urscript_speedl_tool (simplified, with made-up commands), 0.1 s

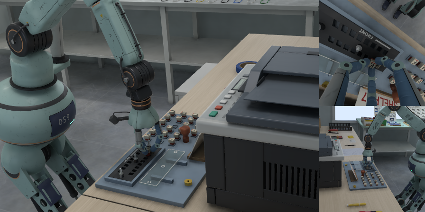R -107 756 1325, 1 100 3, 43 -3 90, 15, tips 0 -14 146, 15 8 147, -14 7 147. Base. Camera 811, -4 42 91, 100 9 0

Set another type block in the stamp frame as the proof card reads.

speedl(in_tool([-0.006, 0.001, 0.005, -0.02, 0.09, 0.09]), a=5)
rq_move(254)
set_thumb([0.000, 0.000, 0.000])
set_index([0.000, 0.000, 0.000])
set_middle([0.000, 0.000, 0.000])
set_base([0.000, 0.000, 0.00])
